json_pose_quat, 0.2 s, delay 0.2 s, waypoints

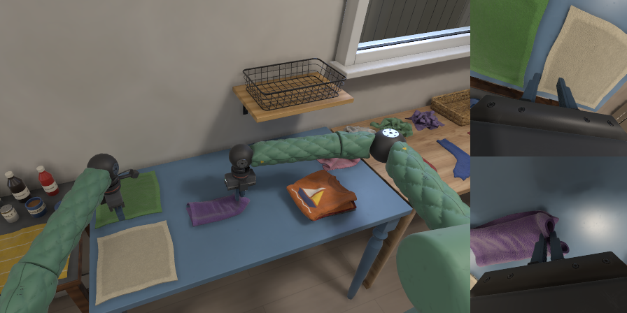R 790 65 818, 0 4 -100, -7 -100 -4, 8. L 821 500 892, 0 0 -100, -100 -9 0, 34. Base. Camera 24 387 1714, 72 -29 -64, -38 -93 -1
{"right": {"position": [0.790, 0.065, 0.818], "rotation": [0.019, -0.999, 0.037, 0.002], "gripper": 0.008}, "left": {"position": [0.821, 0.500, 0.892], "rotation": [0.001, -0.737, 0.676, 0.000], "gripper": 0.034}, "base": [0.000, 0.000, 0.000]}

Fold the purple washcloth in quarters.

{"right": {"position": [0.789, 0.088, 0.858], "rotation": [-0.004, -0.999, 0.037, 0.002]}, "left": {"rotation": [-0.001, -0.733, 0.680, -0.002]}, "base": [0.000, 0.000, -0.001]}
